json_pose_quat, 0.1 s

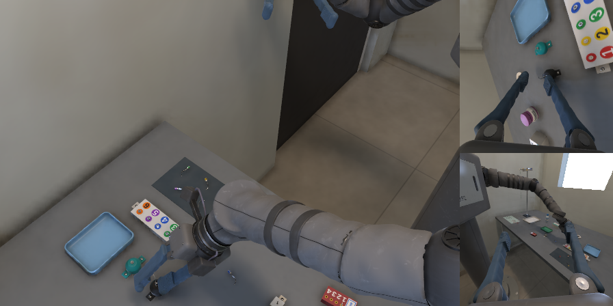R 394 -250 317, 5 100 -7, 97 -3 23, 124. L 743 147 52, 67 4 -74, -74 -5 -67, 36. Camera 653 503 831, -10 -63 -77, -99 16 -1
{"right": {"position": [0.394, -0.250, 0.317], "rotation": [0.410, -0.465, -0.564, -0.545], "gripper": 0.124}, "left": {"position": [0.743, 0.147, 0.052], "rotation": [0.261, -0.683, 0.637, -0.245], "gripper": 0.036}}

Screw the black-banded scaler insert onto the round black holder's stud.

{"left": {"position": [0.744, 0.137, 0.052]}}
